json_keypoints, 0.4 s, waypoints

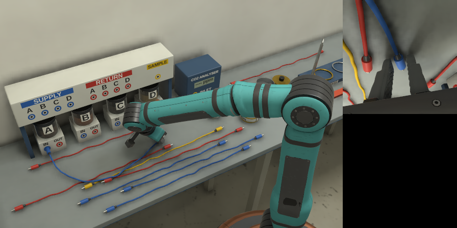R 492 303 19, 25 -43 -86, 86 51 0, 21. Camera -466 633 1056, 69 -27 -67, -36 -93 1
{"arm": {"points": [461.9, 355.4, 122.7, 474.3, 292.8, 19.0, 509.8, 313.7, 18.9]}}

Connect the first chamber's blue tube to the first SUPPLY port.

{"arm": {"points": [462.3, 352.6, 119.3, 484.0, 296.1, 15.2, 501.4, 306.3, 15.2]}}
